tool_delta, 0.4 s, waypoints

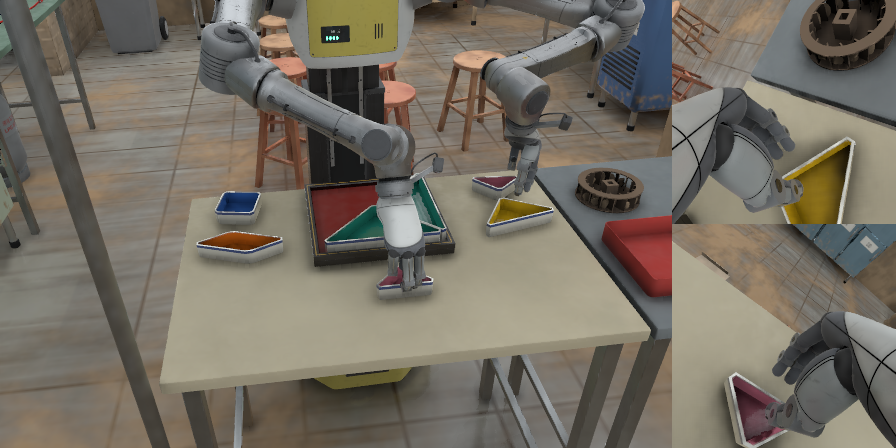R 102 684 838, -1 99 12, 11 12 -99, 30, tips 15 27 134, 26 73 135, 7 73 135, -11 43 71. L 380 676 1114, -13 95 -27, -42 -30 -86, 32, tips 15 -26 134, 25 -75 136, 7 -75 135, -11 -43 71. Base. Camera 746, -2 56 83, 100 4 0

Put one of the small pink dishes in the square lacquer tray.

R500503525500500500487t500506500i500490500m500490500r500500500 L500500500500500500501t500501500i501499500m500501500r500500499 B500500500
